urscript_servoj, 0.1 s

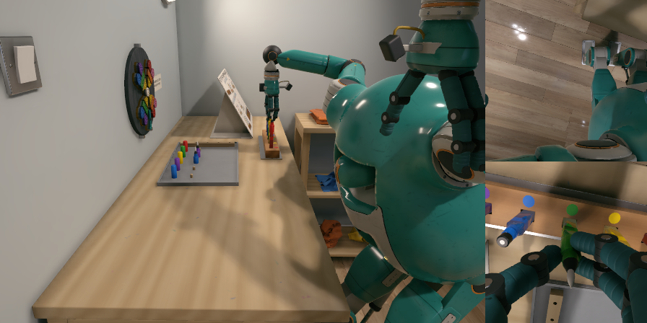R joints -56 60 89 110 -80 100 73, 141 -628 130, 0 -3 -100, 2 100 -3, 6, tips 0 -11 145, 12 12 146, -12 12 147. L joints 170 105 -82 130 -34 116 -17, 242 285 310, 0 0 -100, 0 -100 0, 126, tips 0 75 145, 12 -74 147, -12 -74 147. Torso joints 360. Base. Camera 580 645 441, -23 -91 -35, -97 25 0
servoj([-0.9762, 1.0399, 1.5600, 1.9217, -1.4018, 1.7411, 1.2812]) # right
rq_move(243) # right
set_thumb([0.000, -0.011, 0.145]) # right
set_index([0.012, 0.012, 0.146]) # right
set_middle([-0.012, 0.012, 0.147]) # right
servoj([2.9620, 1.8394, -1.4251, 2.2772, -0.6014, 2.0207, -0.2977]) # left
rq_move(0) # left
set_thumb([0.000, 0.075, 0.145]) # left
set_index([0.012, -0.074, 0.147]) # left
set_middle([-0.012, -0.074, 0.147]) # left
set_torso([0.360])
set_base([0.000, 0.000, 0.0000])

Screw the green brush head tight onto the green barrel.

servoj([-0.9766, 1.0487, 1.5622, 1.9175, -1.4054, 1.7578, 1.7647]) # right
rq_move(255) # right
set_thumb([0.000, 0.004, 0.138]) # right
set_index([0.012, 0.000, 0.141]) # right
set_middle([-0.012, -0.002, 0.141]) # right
servoj([2.9655, 1.8356, -1.4225, 2.2734, -0.5979, 2.0234, -0.2941]) # left
set_torso([0.359])
set_base([0.000, 0.000, -0.0001])
